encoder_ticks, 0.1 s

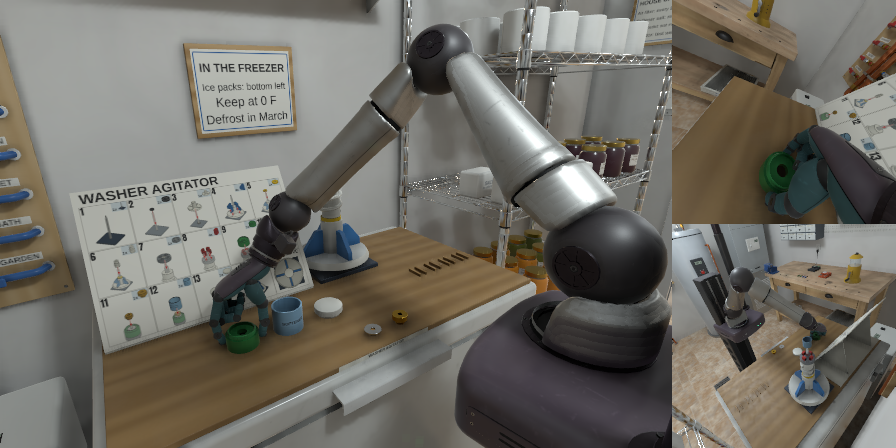R joints 11 49 34 96 23 26 -71, 518 239 33, -16 8 -98, 43 90 0, 36, tips 15 10 124, 15 80 125, 6 44 74, -10 40 66, -22 39 60. Torso joints 681. Base. Camera -32 487 432, 71 -63 -33, -67 -74 -4
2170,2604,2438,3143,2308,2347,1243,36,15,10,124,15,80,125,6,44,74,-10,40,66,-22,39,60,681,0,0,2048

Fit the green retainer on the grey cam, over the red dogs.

2172,2593,2438,3143,2309,2358,1248,20,15,22,123,16,68,124,6,44,71,-10,40,63,-21,39,58,681,0,0,2048
